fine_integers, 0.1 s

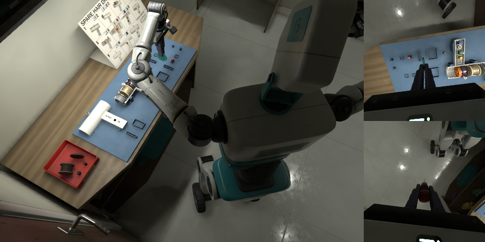R 331 -360 289, 0 0 -100, 20 98 1, 29. L 590 306 153, 1 0 -100, -79 61 0, 5. Base. Camera -255 363 1091, 43 -8 -90, -19 -98 0
33095,-35984,28931,3131,31235,81,2883,59015,30593,15261,-13779,28156,-23,501,0,0,0

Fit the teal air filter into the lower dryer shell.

33093,-35912,29026,3129,31226,66,19,57051,36394,16462,-13837,28206,-53,12,8,1,-4
